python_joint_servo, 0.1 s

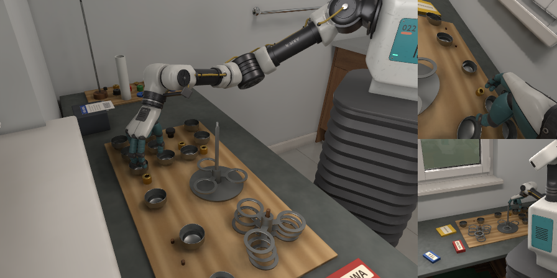R joints 26 50 78 58 -68 -11, 526 -536 852, 0 8 -100, 100 4 1, 65, tips 15 7 124, 23 87 125, 6 86 125, -10 40 66, -21 39 60. Torso joints 304. Base. Camera 1007 -39 1320, -72 -46 -52, -53 85 0
arm.servo_j([0.456, 0.870, 1.356, 1.020, -1.190, -0.200])
arm.gripper.move(0.065)
arm.move_thumb(0.015, 0.007, 0.124)
arm.move_index(0.023, 0.087, 0.125)
arm.move_middle(0.006, 0.086, 0.125)
arm.move_ring(-0.010, 0.040, 0.066)
arm.move_little(-0.021, 0.039, 0.060)
torso.move(0.304)
base.move(0.000, 0.000, 0.000)

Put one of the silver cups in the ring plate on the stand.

arm.servo_j([0.534, 0.826, 1.258, 0.878, -1.180, -0.192])
arm.move_middle(0.006, 0.087, 0.125)
arm.move_ring(-0.010, 0.041, 0.065)
arm.move_little(-0.021, 0.039, 0.059)
